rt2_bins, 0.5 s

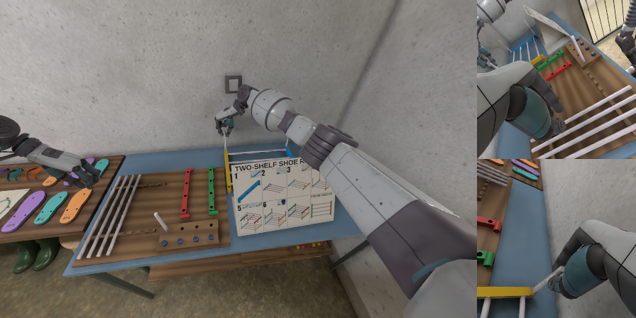R 941 -26 163, 0 3 -100, 42 91 3, 1, tips 21 44 153, 24 74 155, 9 57 79. L 618 510 204, -1 0 -100, 0 100 0, 12, tips 21 -42 153, 29 -74 155, 6 -74 154. Base. Head -7 43. Camera 174 -10 690, 72 -9 -69, -12 -99 0

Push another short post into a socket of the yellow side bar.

0 128 128 153 128 128 128 238 128 123 128 127 132 127 128 127 130 128 128 128 128 128 128 230 128 128 128 128 128 128 128 128 128 128 128 128 128 128
